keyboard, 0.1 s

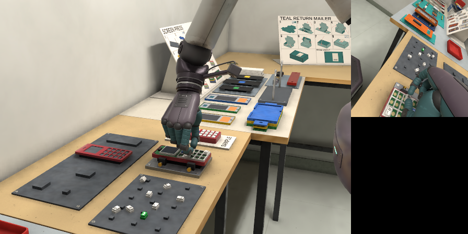R 39 345 787, 11 99 5, -40 9 -91, 2, tips 17 34 107, 19 57 108, 7 45 62, -10 43 56, -22 42 51. Base. Camera 385, 0 31 95, 100 -1 0

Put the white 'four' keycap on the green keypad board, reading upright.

> f3 x2
